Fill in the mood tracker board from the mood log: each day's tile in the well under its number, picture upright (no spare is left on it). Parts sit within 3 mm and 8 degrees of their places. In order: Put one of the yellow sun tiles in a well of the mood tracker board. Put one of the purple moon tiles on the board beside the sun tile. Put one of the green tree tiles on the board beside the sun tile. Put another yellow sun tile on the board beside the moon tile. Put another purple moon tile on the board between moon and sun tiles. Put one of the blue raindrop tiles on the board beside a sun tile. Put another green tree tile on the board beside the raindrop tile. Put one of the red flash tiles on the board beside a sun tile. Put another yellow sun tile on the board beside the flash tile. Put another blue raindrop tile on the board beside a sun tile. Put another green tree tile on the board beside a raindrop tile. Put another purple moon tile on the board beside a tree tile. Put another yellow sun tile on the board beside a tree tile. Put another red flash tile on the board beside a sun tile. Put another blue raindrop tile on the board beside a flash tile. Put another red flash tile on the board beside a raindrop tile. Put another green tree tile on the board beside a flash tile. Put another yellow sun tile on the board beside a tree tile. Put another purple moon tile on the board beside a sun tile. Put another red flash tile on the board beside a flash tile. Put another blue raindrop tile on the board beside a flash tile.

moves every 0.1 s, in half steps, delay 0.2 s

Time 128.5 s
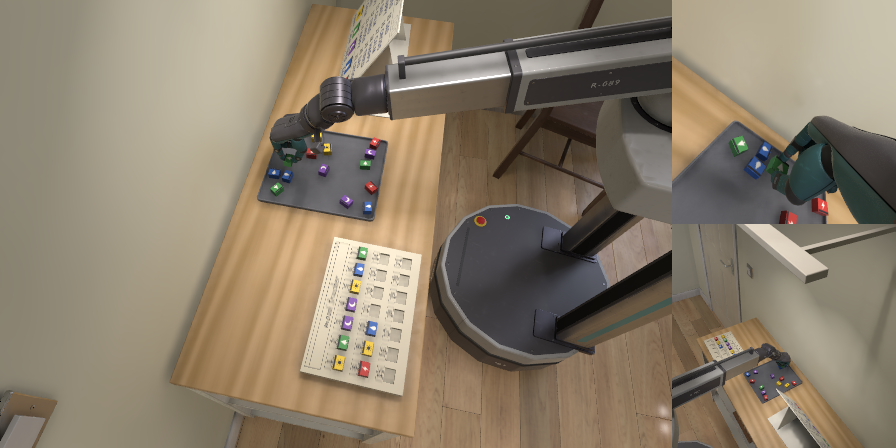C561 R472695395500600501404499526000t515536622i515565623m507533577r492529569l484530560e525641392

R548494409
R548498409498498498500i502485497m500500497r500500497l500501499
R548500411
R548500411
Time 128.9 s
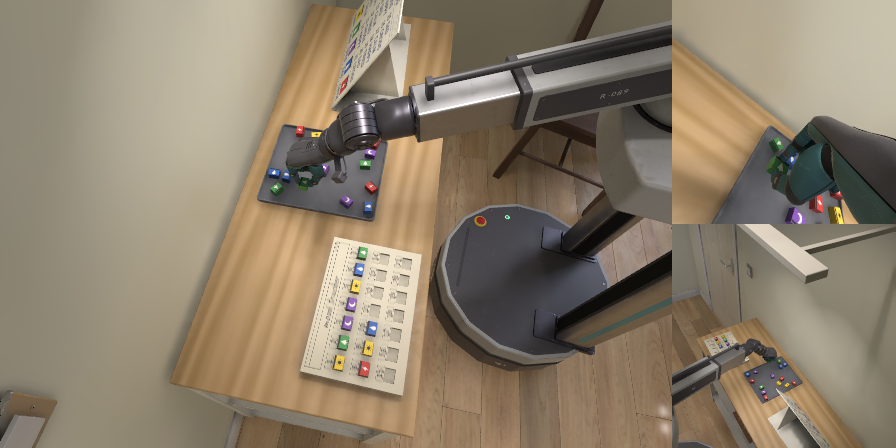C561 R481694378499600501403499525000t515536622i515565623m507532573r492528566l483530558e533640379

R548500409500498500500m500500498r500501498
R550500410
R550500412
R548500411498498498500
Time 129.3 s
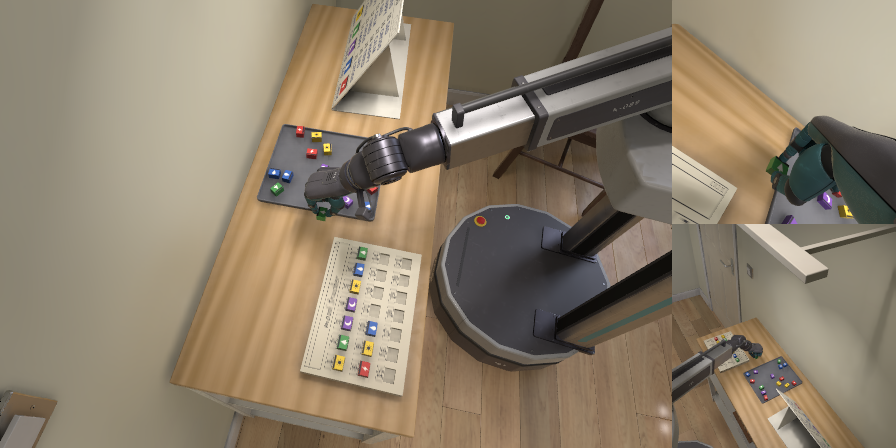C561 R492694358499600501403499525000t515535622i515565623m507532571r492528565l483531557e543639363

R548502409
R548500409
R548500411
R548500411500498498500
